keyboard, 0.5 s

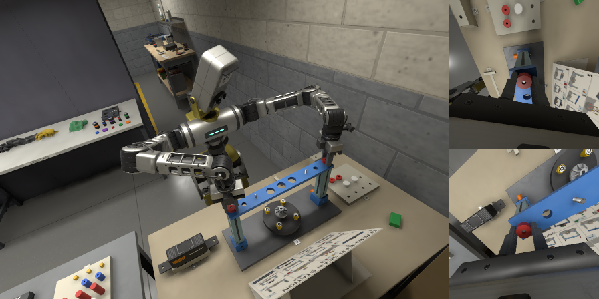R -78 639 464, 0 100 0, 99 0 12, 29. L 330 639 656, 0 100 0, 6 0 -100, 28. Base. Camera 1685, -10 61 78, 99 16 0

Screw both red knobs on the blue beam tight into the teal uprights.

R> e47 x14 L> e47 x14
